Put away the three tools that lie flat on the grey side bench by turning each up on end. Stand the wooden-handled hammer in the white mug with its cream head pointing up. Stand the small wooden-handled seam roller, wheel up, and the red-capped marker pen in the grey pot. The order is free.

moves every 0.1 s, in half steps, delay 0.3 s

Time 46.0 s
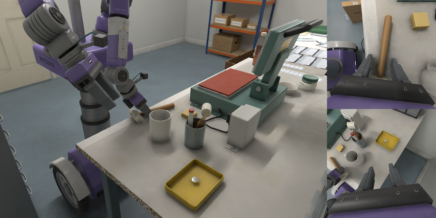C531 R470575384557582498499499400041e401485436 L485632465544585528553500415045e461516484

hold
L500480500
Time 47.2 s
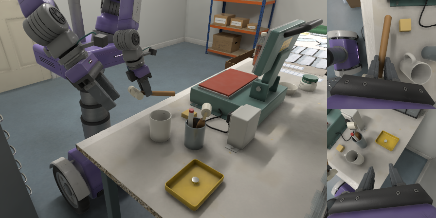C531 R470575384557582498499499400041e401485436 L487603459522597510555497416019e478490505

L516440461477498531500
L514446460477498531500
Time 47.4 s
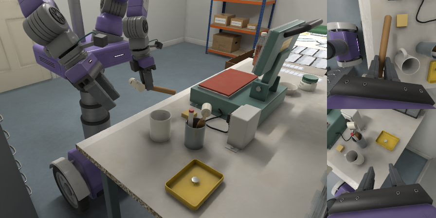C531 R470576384557582499499499400041e401485436 L488595455510599502557496418019e484487512

L513452459476498533500
L515456458476498533500
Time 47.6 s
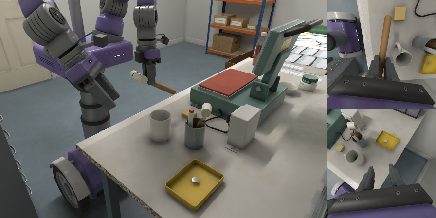C531 R470576384557582498499499400041e401485436 L490588451499600493557495418019e489487518

L516462461479498532500
L516470461479498532500
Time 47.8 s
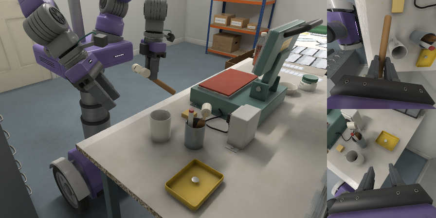C531 R470576384557582498499499400041e401485436 L491582446487598485559495419019e494490521

L514474460476498533500
L513478462476498533500
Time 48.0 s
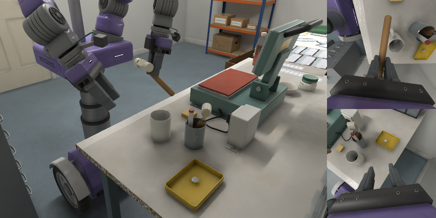C531 R470575384557582498499499400041e401485436 L493578442476594477560495420019e498493524

L514482465478498534500
L513486466479498532500
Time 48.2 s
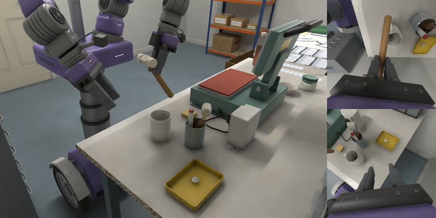C531 R470575384557582498499499400041e401485436 L495575438465589469561496421019e503498525

L511488470479498532500
L509492475480498530500
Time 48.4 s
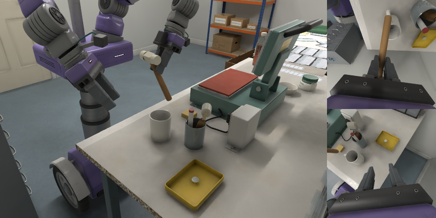C531 R470575384557582498499499400041e401485436 L496572434455581462562497421019e506505526

L507496483482498525500
L504498488488498519500
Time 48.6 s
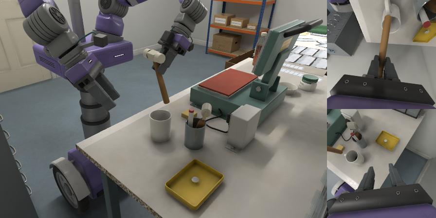C531 R470576384557582498499499400041e401485436 L498571430447572456562498422019e509511526

L501498494492500511500
L499500497
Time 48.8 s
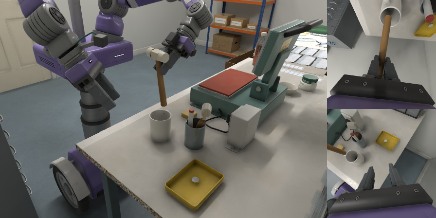C531 R470576384557582498499499400041e401485436 L499570428440562450563499422019e511517526

L498498499499500502500
L498498499
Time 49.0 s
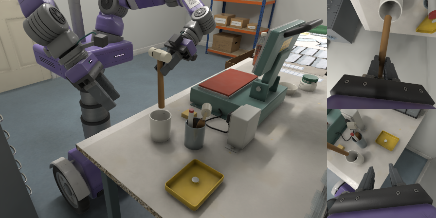C531 R470575384557582498499499400041e401485436 L499570427436557448563500423019e512520526

hold
hold
